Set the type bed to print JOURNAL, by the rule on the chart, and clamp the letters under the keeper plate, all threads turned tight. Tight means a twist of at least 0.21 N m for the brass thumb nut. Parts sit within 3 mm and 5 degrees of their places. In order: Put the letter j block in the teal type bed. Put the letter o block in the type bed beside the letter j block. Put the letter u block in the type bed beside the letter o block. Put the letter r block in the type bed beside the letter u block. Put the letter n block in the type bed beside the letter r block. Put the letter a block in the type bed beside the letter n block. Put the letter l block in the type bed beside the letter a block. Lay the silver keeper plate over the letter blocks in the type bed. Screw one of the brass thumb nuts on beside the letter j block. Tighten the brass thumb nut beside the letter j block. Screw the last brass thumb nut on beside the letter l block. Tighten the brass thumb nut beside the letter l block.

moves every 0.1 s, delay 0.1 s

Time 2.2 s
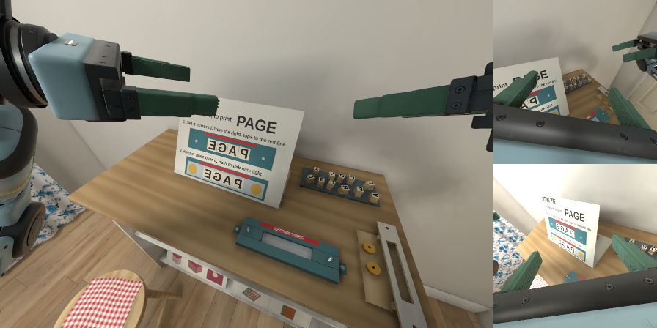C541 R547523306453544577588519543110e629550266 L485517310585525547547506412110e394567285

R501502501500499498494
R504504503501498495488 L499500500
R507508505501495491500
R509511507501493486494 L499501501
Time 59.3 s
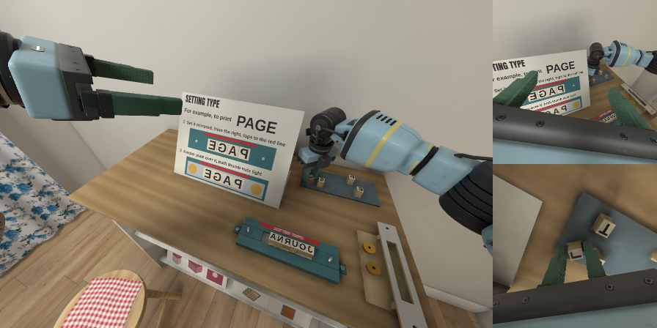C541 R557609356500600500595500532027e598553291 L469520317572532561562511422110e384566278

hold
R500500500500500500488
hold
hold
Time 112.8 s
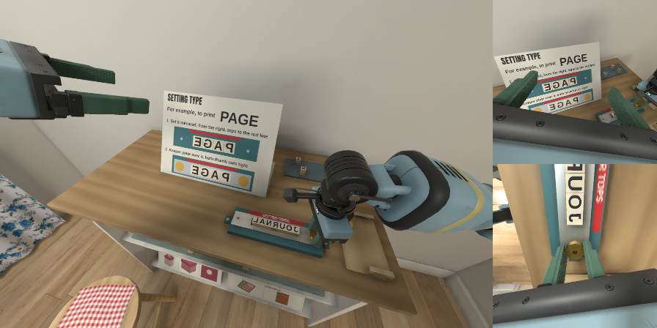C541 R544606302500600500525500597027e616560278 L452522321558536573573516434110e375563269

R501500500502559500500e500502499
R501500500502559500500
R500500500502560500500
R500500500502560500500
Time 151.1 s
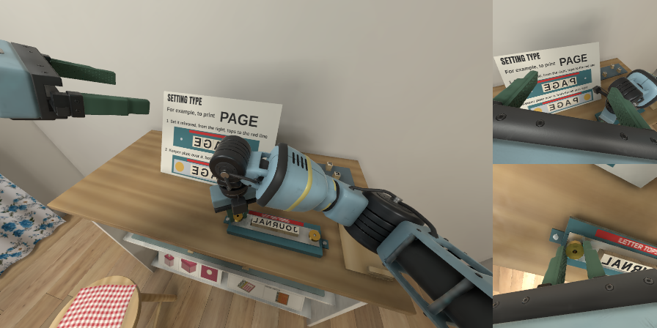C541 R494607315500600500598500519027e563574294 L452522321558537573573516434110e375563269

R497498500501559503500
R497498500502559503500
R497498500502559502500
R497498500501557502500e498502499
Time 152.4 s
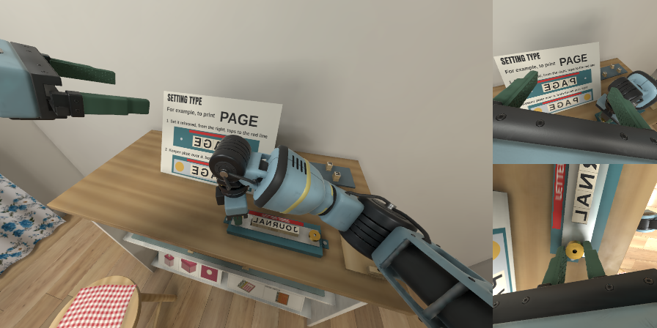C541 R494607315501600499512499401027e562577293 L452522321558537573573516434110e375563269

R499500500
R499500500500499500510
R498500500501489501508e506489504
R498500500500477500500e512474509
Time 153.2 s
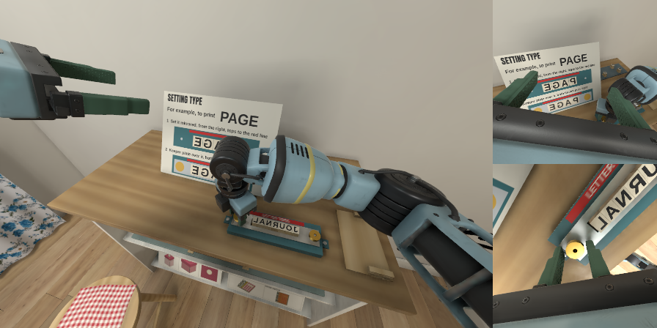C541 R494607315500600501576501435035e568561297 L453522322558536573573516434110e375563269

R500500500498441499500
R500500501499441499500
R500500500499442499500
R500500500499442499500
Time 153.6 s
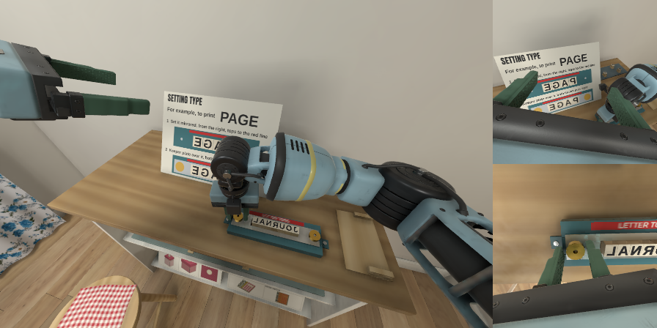C541 R494607315500600500600500506035e568559298 L453522321558536573573516434110e375563269

R500500500499442499500
R500499500499442499500
R500500500499441499500
R501500500499441499500
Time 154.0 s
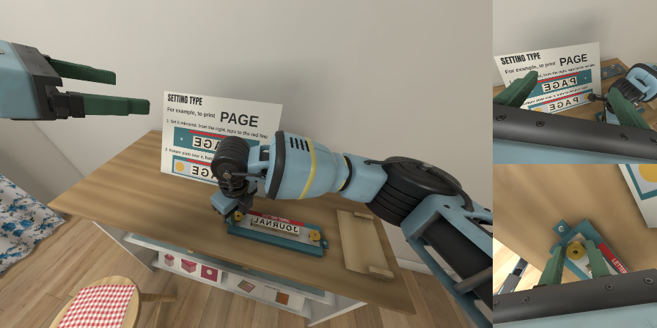C541 R494606315499600500560500580035e568556298 L452522321558536573573516434110e375563269

R501500500499442499500
R500500500499442498500
R500500500499442498500
R500500500498442499500
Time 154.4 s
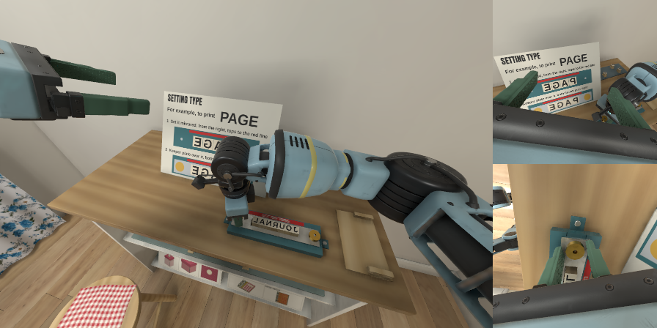C541 R494606315500600501467499594035e568553298 L452522321558536573573516434110e375563269

R500500500498442499500
R500500501499441499500
R500500500499441499500
R500500500499442499500
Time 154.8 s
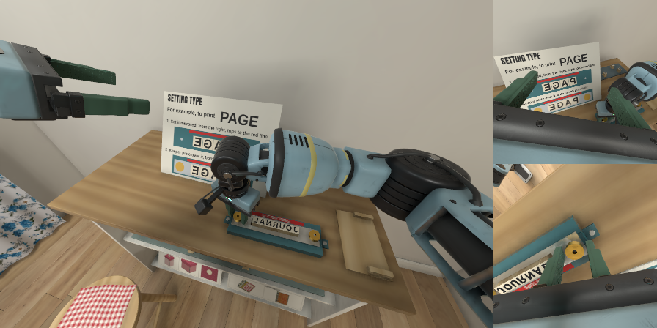C541 R494606315499600500411499545035e569552298 L452522321558536573573516434110e375563269

R500500500499442499500
R500500500499442498500
R500500500499442498500
R500500500498442499500
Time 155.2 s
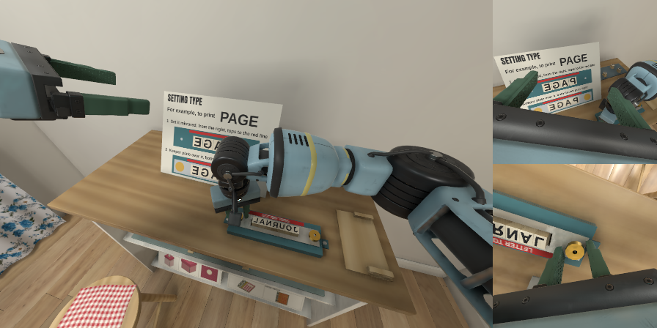C541 R494606315500600501413500451035e568550298 L452522321558536573573516434110e375563269

R500500500498451499500
R501500500499465499489
R500500500500489500500
R500500500501514500500
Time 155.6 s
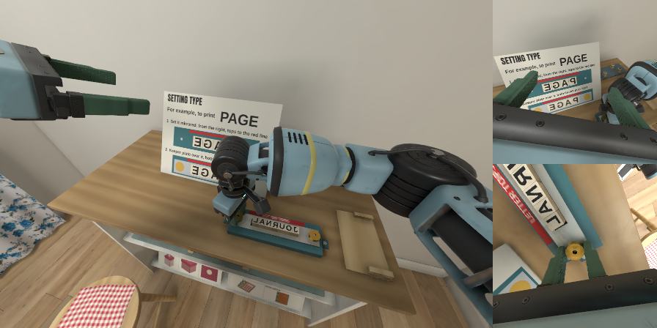C541 R494606315500600500448500415028e569550298 L452522321558536573573516434110e375563269

R500500500501537501500
R500500500501552501495
R500500500501558501500
R500500500501559501500
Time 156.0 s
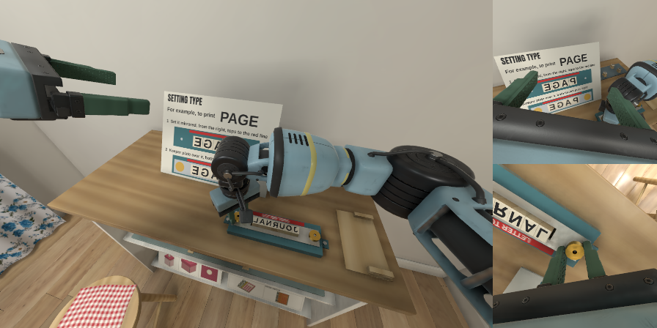C541 R494606315500600500405500468027e569551298 L452522321558536573573516434110e375563269

R500500500502559501500
R500500500502559501500
R500500500502560502500
R500500500501560502500
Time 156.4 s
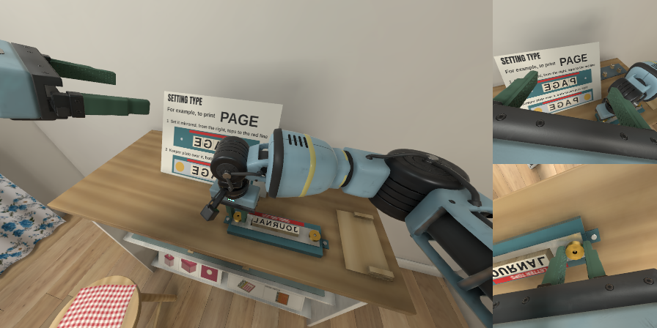C541 R494607315500600500410500543027e568552298 L452522321558536573573516434110e375563269

R500500500501559502500e501501500
R500500500502559501500
R500500500502560501500
R500500500502560501500
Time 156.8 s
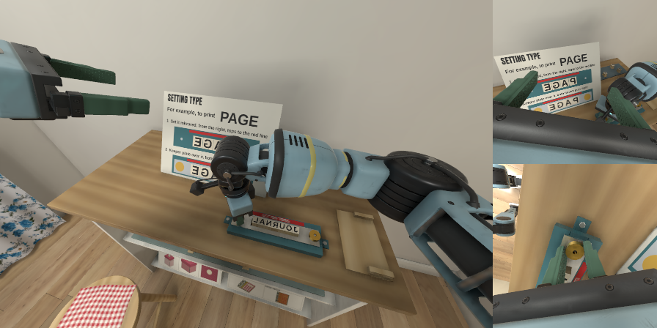C541 R494606315500600500488500599027e568554298 L452522321558537573573516434110e375563269

R500500500502559501500
R500500500502559501500
R500500500502559501500
R500500500502560501500
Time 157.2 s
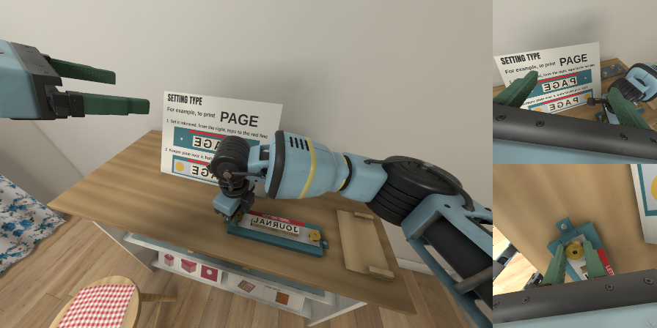C541 R494607315500600500560500580027e568556298 L452522321558536573573516434110e375563269

R499500500502560501500
R499500500501559501500
R499500500501559501500
R499500500502560502500e499502500
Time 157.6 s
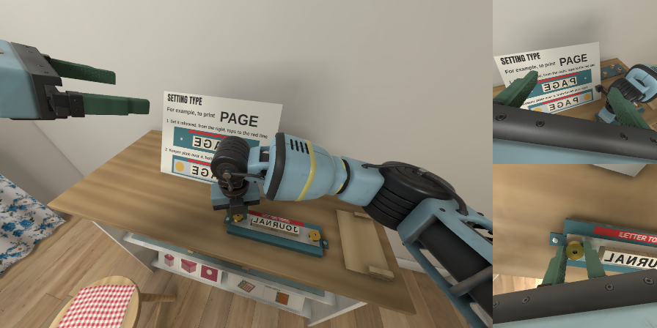C541 R494607315500600500600500492027e568559297 L452522321558537573573516434110e375563269

R499499500502559502500
R499499500501559502500
R499499500501560502500
R499499500502559502500
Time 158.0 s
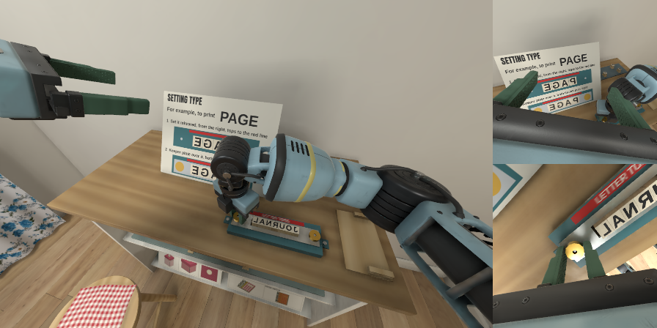C541 R494607315500600500566500425027e568560297 L452522321558537573573516434110e375563269

R498499500501549501500
R498499500501537501500
R498499500501521501500
R498500500501508501500
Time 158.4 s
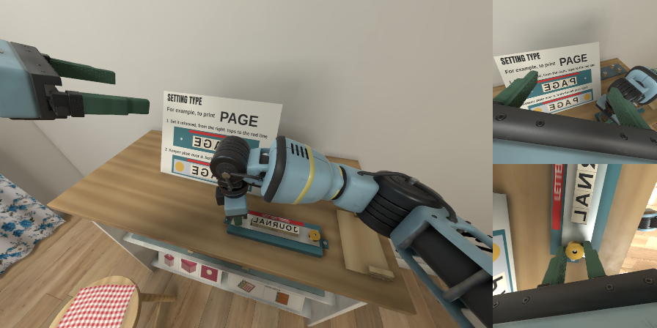C541 R494607315500600500506500400027e567563297 L452522321558537573573516434110e375563269

hold
hold
R500500500500500500500
hold
hold
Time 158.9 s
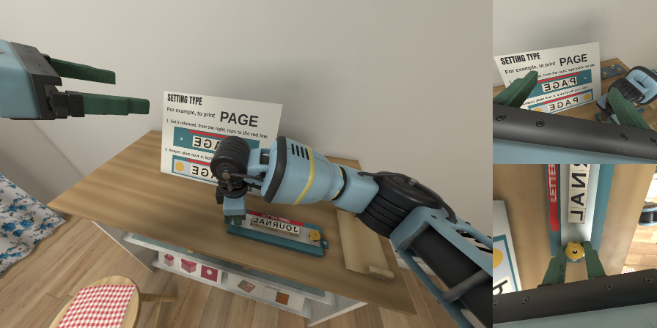C541 R494607315500600500502500400027e567564297 L452522321558536573573516434110e375563269

hold
R499500500500487500510
R498500500500474500508
R499500500499461500500
R500500500499450499500
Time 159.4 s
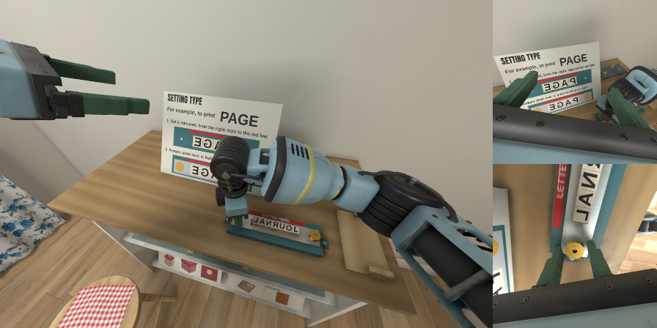C541 R494607315500600501528501404035e567563297 L452522321558536573573516434110e375563269

R501500500499445499500
R500500500499444499500
R500500500499444498500
R500500500499444498500
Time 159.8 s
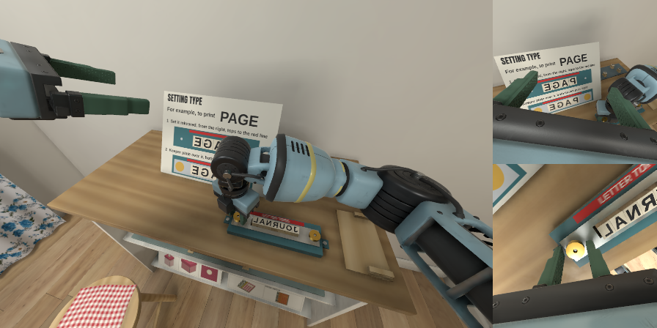C541 R494607315499600500584501445035e568560297 L452522321558536573573516434110e375563269

R500500500499444499500
R501500500499445499500
R501500500499445499500
R500500500499444499500
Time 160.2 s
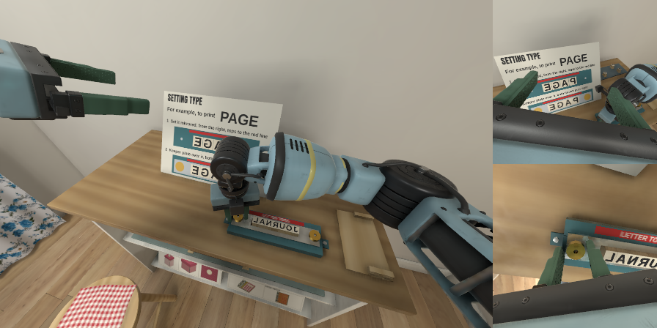C541 R494606315500600501594500535035e568557298 L452522321558536573573516434110e375563269

R500500500498444499500
R500500500498444499500
R500500500499444499500
R500500500499444499500
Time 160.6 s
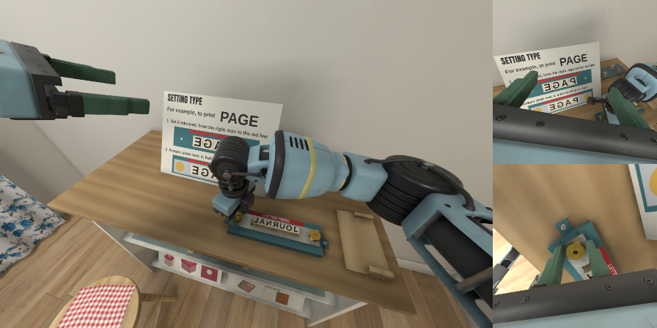C541 R494607315500600500546500589035e568555298 L452522321558536573573516434110e375563269

R501500500499445499500
R501500500499445499500
R500500500499444499500
R500500500499444499500
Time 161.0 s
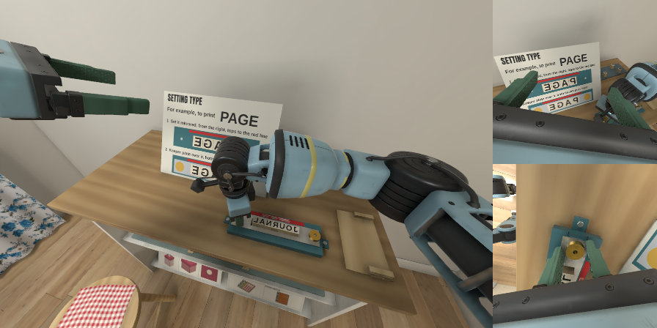C541 R494607315500600500456499590035e569553298 L452522321558536573573516434110e375563269

R500500500499444499500
R500500501499444499500
R500500500499444498500
R500500500499445498500
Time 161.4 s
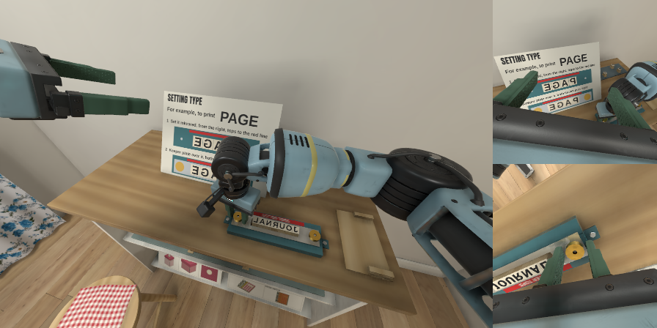C541 R494606315499600501407499538035e569552298 L452522321558536573573516434110e375563269

R500500500498444499500
R500500500498444499500
R500500500499444499500
R500500500499446499500
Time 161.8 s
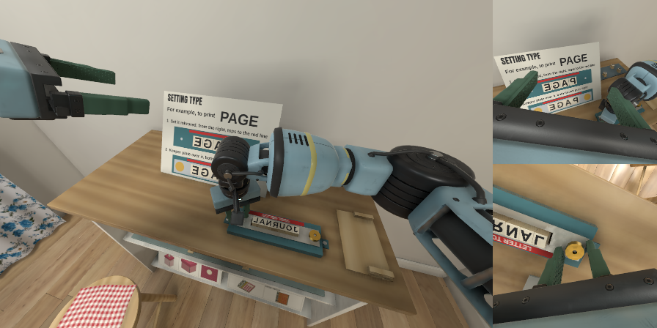C541 R494607315499600500410500457035e569551298 L452522321558536573573516434110e375563269

R500500500499456499500
R500500500499470499488
R500500500500495500500
R500500500501520500500
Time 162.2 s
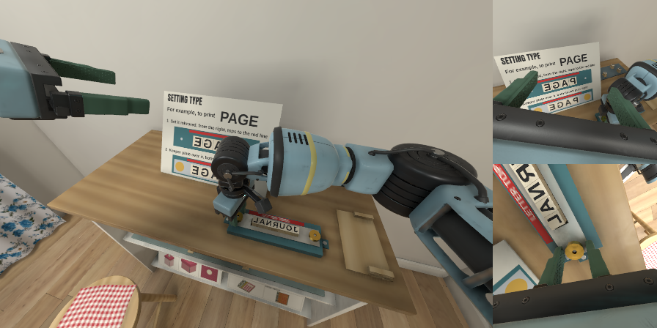C541 R494606315500600500454500411028e568550298 L452522321558536573573516434110e375563269

R500500500501540501500
R500500500501553501500
R500500500501559501500
R500500500501560501500
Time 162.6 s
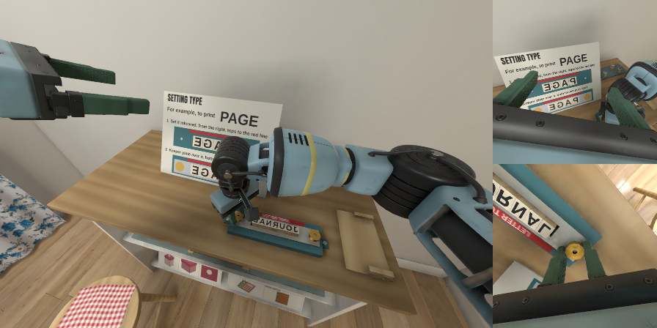C541 R494606315500600500417500445027e569551298 L452522321558536573573516434110e375563269

R500500500502559501500
R500500500502559501500
R500500500502560502500
R500500500501560502500e501501500
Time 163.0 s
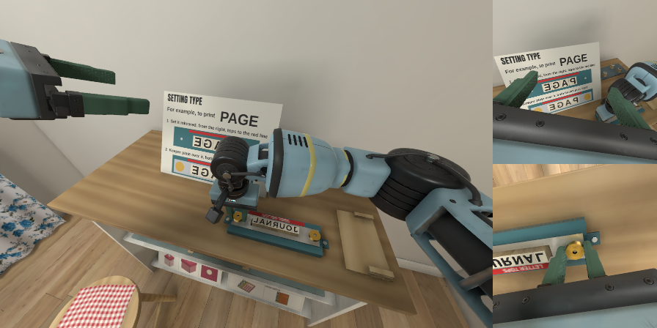C541 R494607315500600500409500540027e568553298 L452522321558536573573516434110e375563269

R500500500501559502500
R500500500502559501500
R500500500502559501500
R499500500502559501500
